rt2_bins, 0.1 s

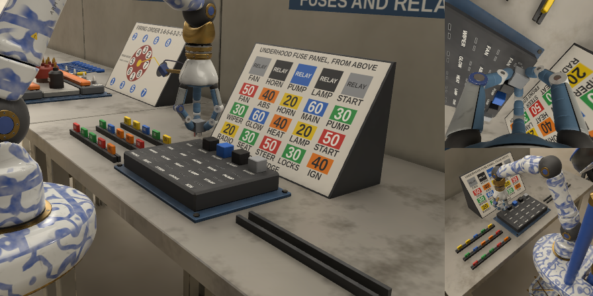R 511 72 975, 0 0 -100, 100 -1 1, 26, tips 0 -20 146, 19 10 146, -20 11 146. Base. Camera -113 -846 1258, 58 76 -29, 80 -60 3

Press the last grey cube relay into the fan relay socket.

0 128 128 127 128 128 128 234 128 128 128 128 128 128 128 128 128 128 128 128
